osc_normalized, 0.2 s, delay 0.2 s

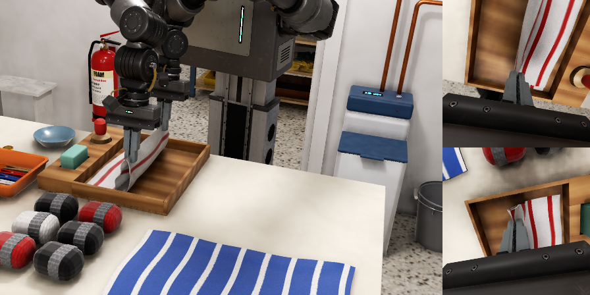R 577 25 96, 17 4 -99, 21 -98 0, 3. L 389 -9 96, 17 3 -98, 20 -98 1, 3. Base. Camera 1501 671 658, -82 -38 -43, -44 89 6

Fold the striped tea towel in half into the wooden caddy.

[-0.023, 0.121, -0.141, 0.000, 0.000, 0.000, 0.93, -0.021, 0.122, -0.140, 0.000, 0.000, 0.000, 0.91, 0.000, 0.000, 0.000]
